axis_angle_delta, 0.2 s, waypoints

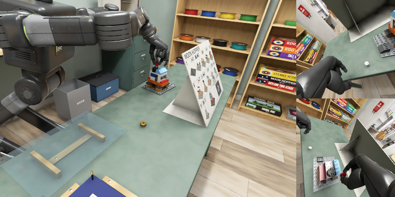R 533 78 918, 0 0 -100, 98 19 -1, 3, tips 15 34 124, 16 60 125, 7 45 63, -10 43 56, -22 41 51. L 577 369 821, 0 0 -100, -98 21 0, 17, tips 15 -25 124, 15 -69 125, 6 -44 74, -10 -40 66, -21 -39 60. Base. Camera 492 -760 1173, 1 87 -49, 100 3 8

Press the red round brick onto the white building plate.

right position: 1.0 5.5 -0.2; rotation: 0.10 -0.15 -0.98 2.3; gripper: 0.0; thumb: 0.1 1.1 -0.4; index: 0.1 -1.0 -0.3; middle: 0.0 -0.1 0.1; ring: 0.0 -0.1 0.0; little: 0.1 -0.1 0.1
left position: 0.0 0.0 0.0; gripper: 1.7; thumb: 0.0 0.0 0.0; index: 0.0 0.0 0.0; middle: 0.0 0.0 0.0; ring: 0.0 0.0 0.0; little: 0.0 0.0 -0.1
